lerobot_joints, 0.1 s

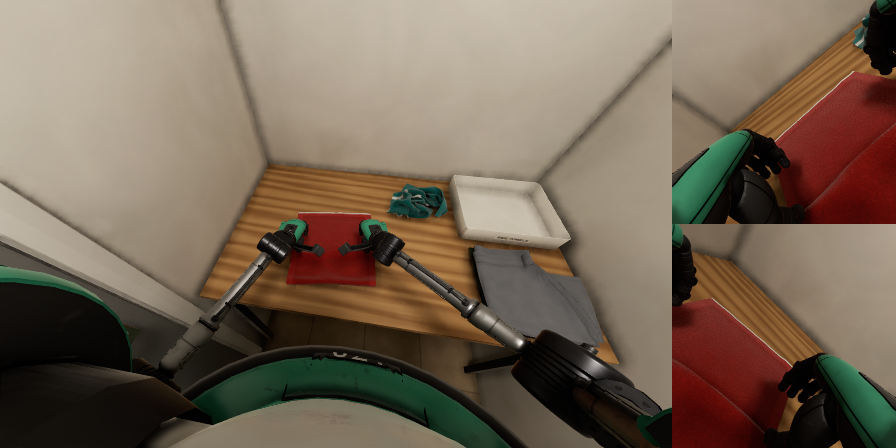R joints 26 20 -58 82 -4 -45 53, 521 -20 81, 17 5 -98, 96 23 18, 45, tips 15 17 124, 21 77 125, 4 77 125, -13 78 121, -28 80 109. L joints -2 18 -19 96 -7 -44 30, 493 187 78, 17 1 -98, -98 0 -17, 45, tips 15 -17 125, 21 -77 126, 4 -77 125, -13 -77 121, -28 -80 109. Torso joints 456. Base. Head 9 52. Camera 104 11 709, 60 9 -79, 15 -99 0
{"right_j1.pos": 26.0, "right_j2.pos": 20.3, "right_j3.pos": -58.3, "right_j4.pos": 81.9, "right_j5.pos": -4.1, "right_j6.pos": -44.8, "right_j7.pos": 53.1, "right_grip.pos": 47, "right_thumb_x.pos": 14.8, "right_thumb_y.pos": 16.6, "right_thumb_z.pos": 124.4, "right_index_x.pos": 20.8, "right_index_y.pos": 77.1, "right_index_z.pos": 125.3, "right_middle_x.pos": 4.0, "right_middle_y.pos": 76.9, "right_middle_z.pos": 125.0, "right_ring_x.pos": -12.9, "right_ring_y.pos": 77.9, "right_ring_z.pos": 121.3, "right_little_x.pos": -27.7, "right_little_y.pos": 79.6, "right_little_z.pos": 109.2, "left_j1.pos": -2.5, "left_j2.pos": 17.6, "left_j3.pos": -18.8, "left_j4.pos": 95.7, "left_j5.pos": -6.5, "left_j6.pos": -43.6, "left_j7.pos": 29.7, "left_grip.pos": 47, "left_thumb_x.pos": 15.1, "left_thumb_y.pos": -16.8, "left_thumb_z.pos": 124.7, "left_index_x.pos": 20.7, "left_index_y.pos": -76.7, "left_index_z.pos": 125.8, "left_middle_x.pos": 3.9, "left_middle_y.pos": -76.8, "left_middle_z.pos": 125.3, "left_ring_x.pos": -12.6, "left_ring_y.pos": -77.4, "left_ring_z.pos": 121.3, "left_little_x.pos": -27.5, "left_little_y.pos": -79.7, "left_little_z.pos": 109.2, "t1.pos": 456.3, "forward.pos": 0.0, "left.pos": 0.0, "turn_left.pos": 0.0, "pan.pos": 8.6, "tilt.pos": 51.5}

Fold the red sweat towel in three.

{"right_j1.pos": 27.4, "right_j2.pos": 19.9, "right_j3.pos": -58.2, "right_j4.pos": 81.8, "right_j5.pos": -1.6, "right_j6.pos": -46.5, "right_j7.pos": 51.9, "right_grip.pos": 47, "right_thumb_x.pos": 14.7, "right_thumb_y.pos": 15.9, "right_thumb_z.pos": 125.1, "right_index_x.pos": 20.7, "right_index_y.pos": 77.3, "right_index_z.pos": 125.3, "right_middle_x.pos": 4.1, "right_middle_y.pos": 76.5, "right_middle_z.pos": 125.0, "right_ring_x.pos": -12.9, "right_ring_y.pos": 77.6, "right_ring_z.pos": 121.4, "right_little_x.pos": -27.7, "right_little_y.pos": 79.8, "right_little_z.pos": 109.2, "left_j1.pos": -1.3, "left_j2.pos": 17.9, "left_j3.pos": -18.6, "left_j4.pos": 96.1, "left_j5.pos": -5.3, "left_j6.pos": -45.6, "left_j7.pos": 29.3, "left_grip.pos": 47, "left_thumb_x.pos": 15.1, "left_thumb_y.pos": -16.7, "left_thumb_z.pos": 124.8, "left_index_x.pos": 20.7, "left_index_y.pos": -76.4, "left_index_z.pos": 125.8, "left_middle_x.pos": 4.0, "left_middle_y.pos": -76.5, "left_middle_z.pos": 126.0, "left_ring_x.pos": -12.6, "left_ring_y.pos": -77.1, "left_ring_z.pos": 121.3, "left_little_x.pos": -27.5, "left_little_y.pos": -79.8, "left_little_z.pos": 109.2, "t1.pos": 456.3, "forward.pos": -0.1, "left.pos": 0.0, "turn_left.pos": 0.0, "pan.pos": 8.6, "tilt.pos": 51.4}
